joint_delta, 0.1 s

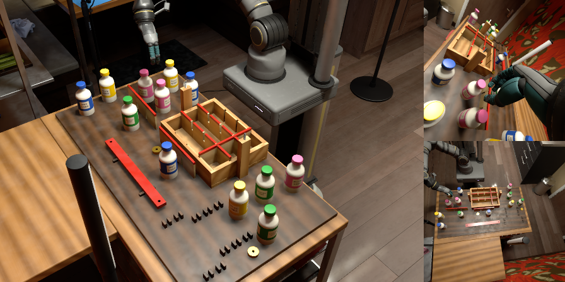R joints -87 -56 -90 96 -19 72 -71, 426 -126 189, -1 3 -100, 41 91 3, 17, tips 13 25 105, 20 54 105, 5 54 105. Torso joints 523. Base. Camera 992 979 977, -43 -59 -68, -81 58 0

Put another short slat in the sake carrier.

R520536479560501372599501t500500500i500500500m500500500 B500500500
